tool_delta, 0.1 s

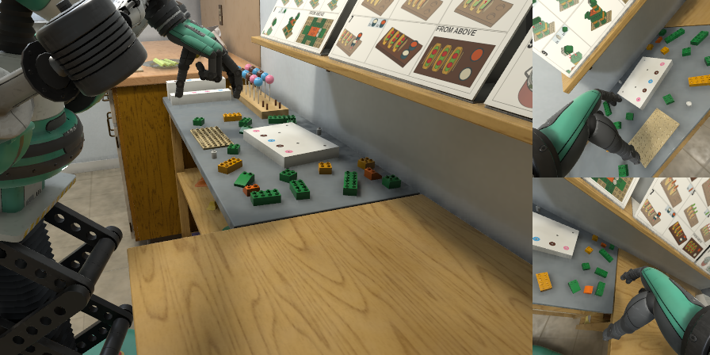R -121 196 880, 0 100 1, 100 0 2, 96, tips 15 -11 123, 24 104 124, 6 105 125, -10 40 66, -21 39 60. L -186 220 1313, 0 100 0, -100 0 -2, 96, tips 15 12 123, 24 -105 124, 6 -106 125, -10 -40 66, -21 -39 60. Base. Camera 1267, -1 40 91, 100 1 0

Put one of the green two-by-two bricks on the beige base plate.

R502500500500500500500t500499500i500500500m500500500r500500500l500500500 L498500501500500500500t500500500i500500500m499500500r500500500l500500500 B505542526
